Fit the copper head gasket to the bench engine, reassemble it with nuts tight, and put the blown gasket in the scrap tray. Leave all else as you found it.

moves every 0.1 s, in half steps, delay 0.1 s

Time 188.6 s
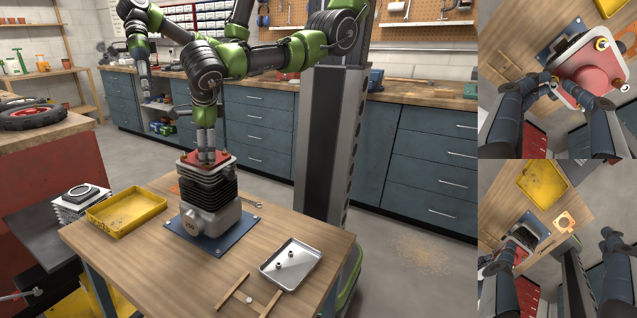C525 R431535458500600500472500596126t500425646i512574647m488574647e494517514 L479568406496600499488500599016t500516645i512482647m488482647e558500433

Lt500505502
hold
L503500501500522500500t500496500i500505500m500506500
L504500500500562500500t500495500
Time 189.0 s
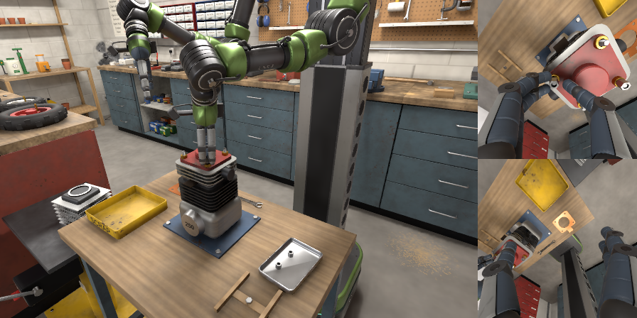C525 R431535458500600500472500596126t500425646i512574647m488574647e494517514 L479568406496600499489500599017t500517646i512483647m488482647e558500433

L504500498501578502500t500495500i500505500m500506500
L504496500501560502500t500495500i500499500m500506500
Lt500495500i500498500m500501500
L503496503500506500500t500495500i500498500m500500499
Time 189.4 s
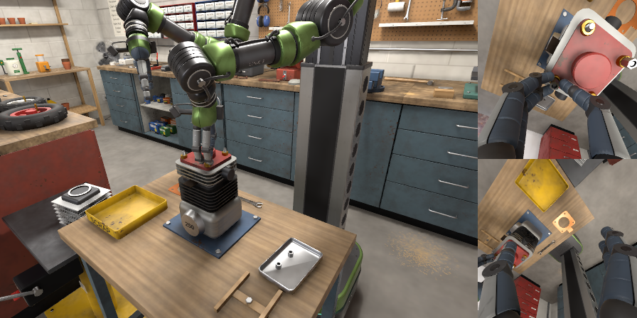C525 R431535458500600500472500596126t500425646i512574647m488574647e494517514 L479568406495600501524500597006t500511646i512486647m488488648e552495430

L503498501500472500500t500498499i500503499m500504498
L501498502499426498500t500494497i500507498m500509497
L498498501499386498500t500494496i500507498m500510497
L496498502499362498500t500495497i500504499m500508498
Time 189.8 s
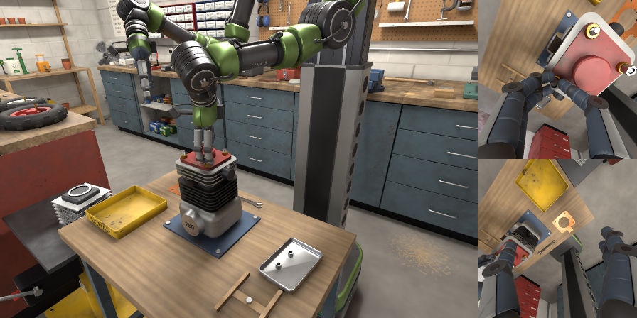C525 R431535458500600500472500596126t500425646i512574647m488574647e494517514 L479568406496600500504501600003t500509645i512488646m488489647e554496431

L498496501502354499500t500493497m500508497
L498496501502352499500t500492496i500503499m500509496
L499496498504354500500t500491496m500510496
L499496498504354500500t500490495i500505498
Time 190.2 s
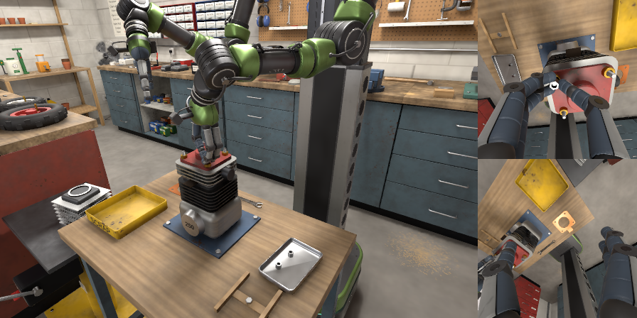C525 R431535458500600500472500596126t500425646i512574647m488574647e494517514 L478568406499600497430502572002t500509645i512489646m488490647e565507437

L501496497503354501500t500489495i500506498m500510496
L504496498503352501500t500488494i500507497m500511496
L504496498502378504500
L504496500500422504500m500510496
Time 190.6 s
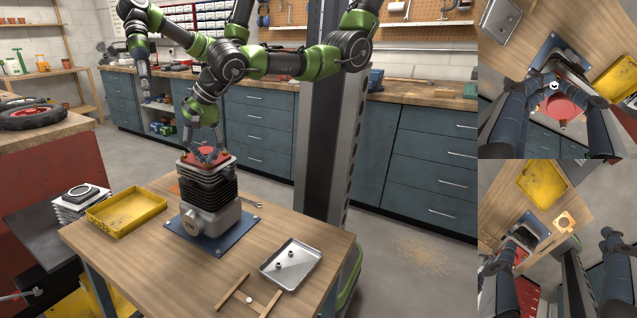C525 R431535458500600500472500596126t500425646i512574647m488574647e494517514 L478568405501600500400501498000t500508645i512490645m488492646e572512444

L504496500499464503500m500509496
L505496502
hold
hold
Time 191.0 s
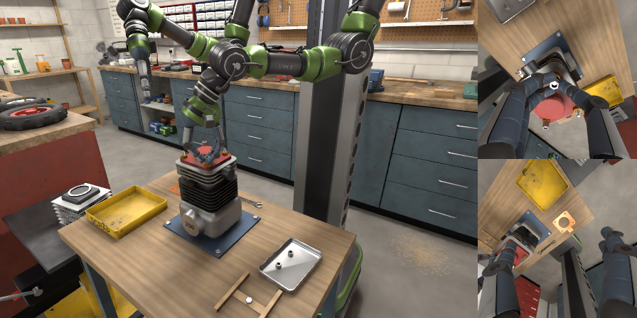C525 R431535458500600500472500596126t500425646i512574647m488574647e494517514 L478568405499600500404499474000t500508644i512490645m488492646e574514446

L505498502499502498500t500491496i500505498m500507497
L505498502499508498500t500497499i500502499m500502499
L505498502499520498500t500501500i500499500m500499500
L504498505499536498500t500502500i500498500m500498500
L504500505499570498500t500503500i500497500m500497500
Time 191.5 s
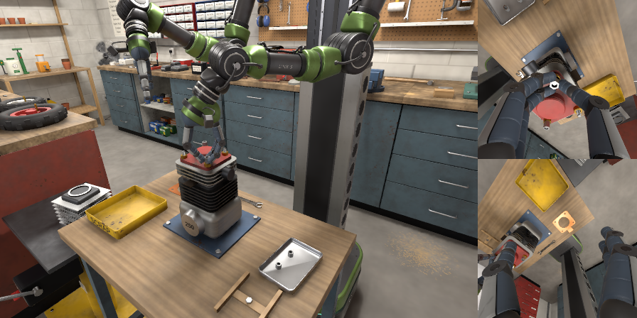C525 R431535458500600500472500596126t500425646i512574647m488574647e494517514 L478568405500600499403500477002t500509645i512489646m488491647e574514446

L504500505497602499500t500504500i500496500m500496500
L504500505497626499500t500507500i500493500m500493500
L502498504496636502500t500507500i500493501
L504498505499640503500t500504500i500497501
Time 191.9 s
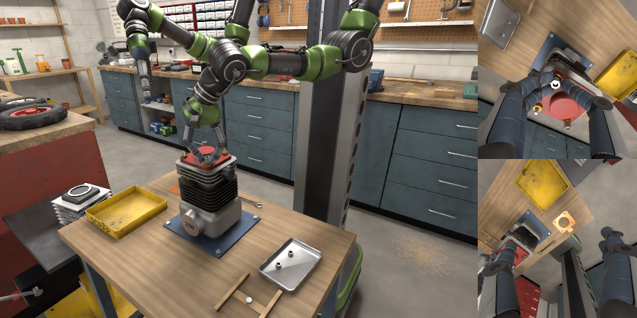C525 R431535458500600500472500596126t500425646i512574647m488574647e494517514 L478568406501600498403501524012t500515645i512484646m488486647e572512443

L503496503500640504500i500501500
L506496504500640504500i500502500
L506496504500632504500
L506496504501596502500
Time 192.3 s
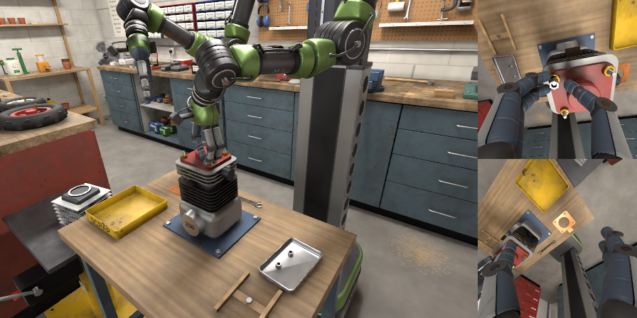C525 R431535458500600500472500596126t500425646i512574647m488574647e494517514 L478568406498600497448501585019t500518645i512482646m488483647e564506436

L506498504502554499500t500502501
hold
hold
Lt500504502
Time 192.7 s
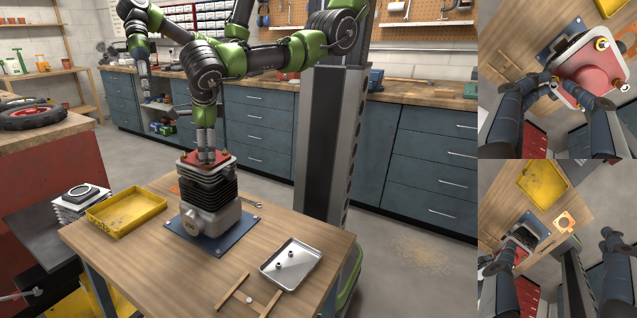C525 R431535458500600500472500596126t500425646i512574647m488574647e494517514 L479568406496600499488500599017t500517645i512483646m488483647e558500433

hold
L504500500501522502500t500497501i500504500m500505500
L506500498499562503500t500496500
L506498498499578503500t500495500i500505500m500505500
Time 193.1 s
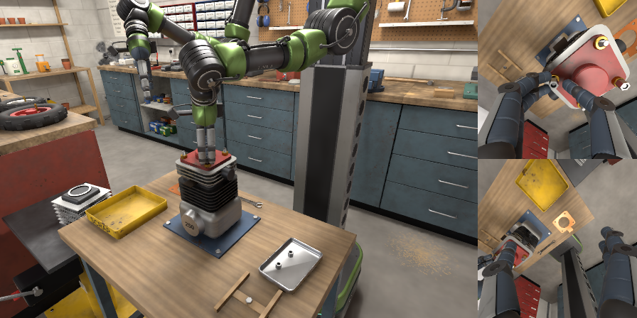C525 R431535458500600500472500596126t500425646i512574647m488574647e494517514 L479568406496600500490500600016t500516645i512483646m488483647e557500433

L504496500501562502500t500495500i500499500m500505500
L505496502502530499500t500495500i500498500m500505500
L504496500500506500500t500495500m500500499
L503498501500472500500t500499500i500501500m500502499
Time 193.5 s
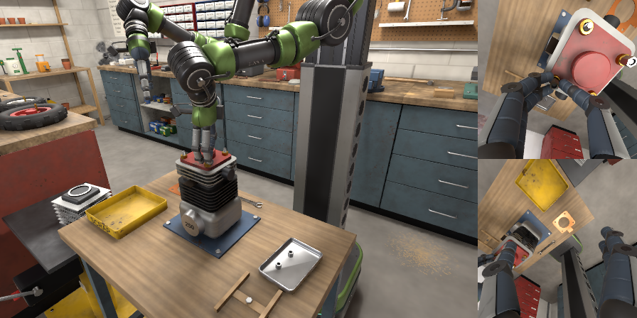C525 R431535458500600500472500596126t500425646i512574647m488574647e494517514 L479568406495600501525500597006t500510646i512485647m488488647e552494430

L501498502499426498500t500495497i500505498m500506497
L499498503499386498500t500491495i500508497m500510496
L498496501501362497500t500494497i500504499m500507498
L498496501502356499500
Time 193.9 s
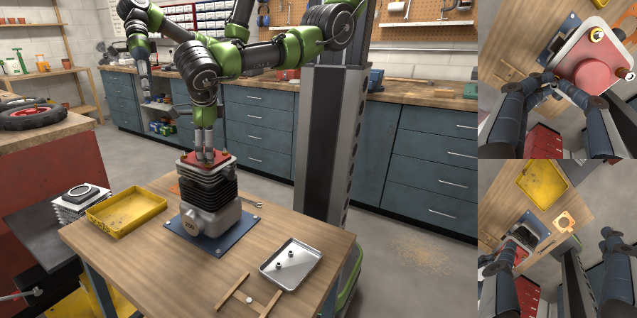C525 R431535458500600500472500596126t500425646i512574647m488574647e494517514 L479568406496600499495501600003t500509645i512488645m488489646e556499432

L499496498504354498500t500493497i500502500m500507498
L499496498504352498500t500491496i500503499m500508497
L501496497503352501500t500490495i500504498m500509496
L501496497503352501500t500489494i500505498m500509496
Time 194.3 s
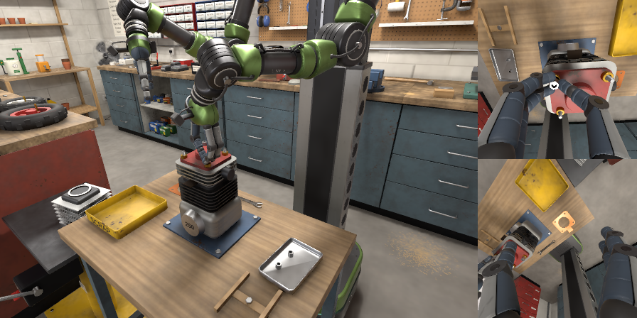C525 R431535458500600500472500596126t500425646i512574647m488574647e494517514 L478568406500600498424501565002t500509645i512489646m488490647e567509439

L506496498503354501500t500488494i500506498m500510496
L506496498502378504500
L504496500500422504500
L504496500499464503500t500487494m500508497
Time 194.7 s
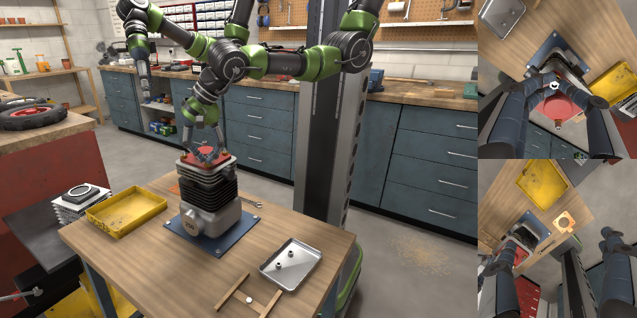C525 R431535458500600500472500596126t500425646i512574647m488574647e494517514 L478568405501600500401501490001t500508645i512490645m488492646e573513445

L505496502
hold
L505496502
Lt500491496i500504498m500506497
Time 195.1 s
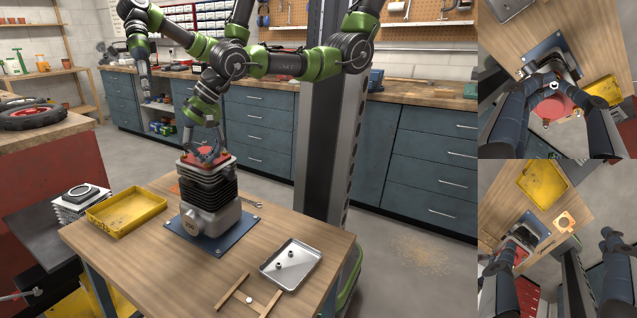C525 R431535458500600500472500596126t500425646i512574647m488574647e494517514 L478568405499600500403499474001t500508644i512489645m488491646e574514446

L505498502499502498500t500497499i500502499m500502499
L505498502499508498500t500501500i500499500m500499500
L505498502499520498500t500502500i500498500m500498500
L506498504499536498500t500503500i500497500m500497500
L504500505497568499500t500504500i500496500m500496500
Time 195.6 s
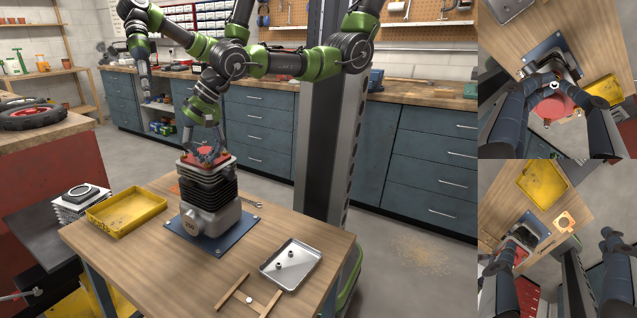C525 R431535458500600500472500596126t500425646i512574647m488574647e494517514 L478568405499600500403499477004t500510645i512488646m488490646e574514446

L504500505497602499500t500507500i500493500m500494500
L502500504496626500500t500507500i500494501m500495500
L503498503498636501500t500504500i500498501
L503498503499640503500m500498500
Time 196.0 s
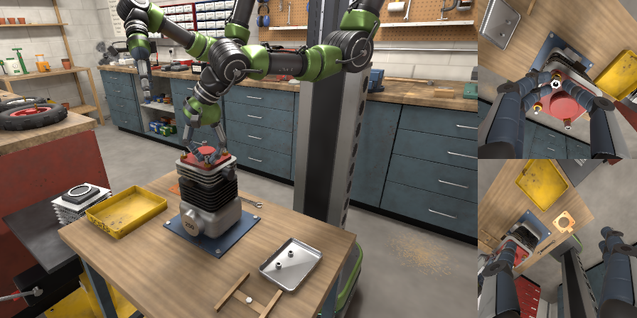C525 R431535458500600500472500596126t500425646i512574647m488574647e494517514 L478568406501600498403501524017t500517645i512482646m488484646e572512443

L506496504499640503500i500502500
L506496504500640504500
L506496504500632504500
L505496502502596504500
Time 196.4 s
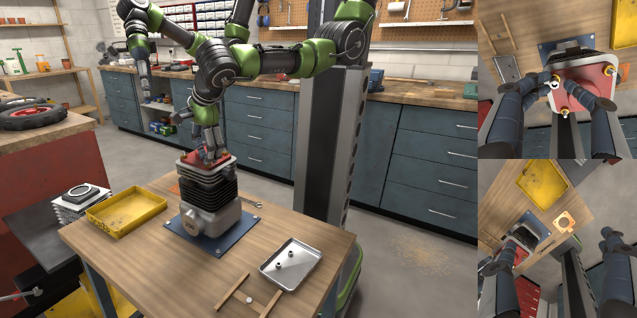C525 R431535458500600500472500596126t500425646i512574647m488574647e494517514 L479568406498600497448501586019t500518645i512482646m488483646e564506436

L506498504503554501500
Lt500502501
hold
Lt500503501
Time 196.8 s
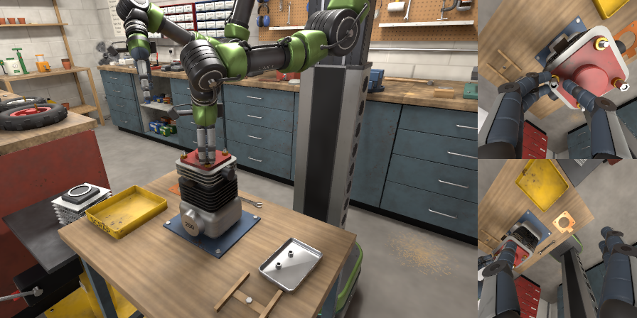C525 R431535458500600500472500596126t500425646i512574647m488574647e494517514 L479568406496600500488500599017t500517645i512482646m488483646e558501433

hold
L503498501498522501500t500497501i500505500m500505500
L504498498498562501500
L504498498499580503500t500496500i500505500m500505500
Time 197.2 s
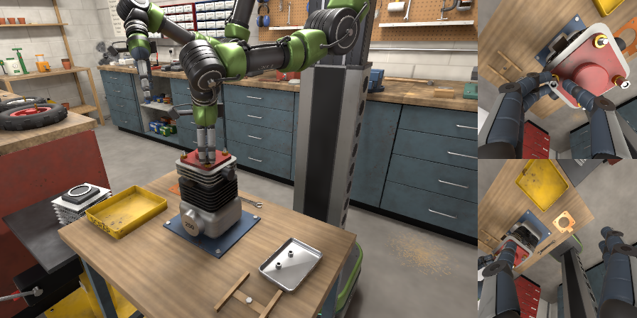C525 R431535458500600500472500596126t500425646i512574647m488574647e494517514 L479568406496600500493500600014t500516646i512484647m488485647e557500433

L504496498501562502500t500494500i500499500m500505500
Lm500505500
L504496500500506500500t500495500m500499500
L503498503499472498500t500499500i500501500m500501500
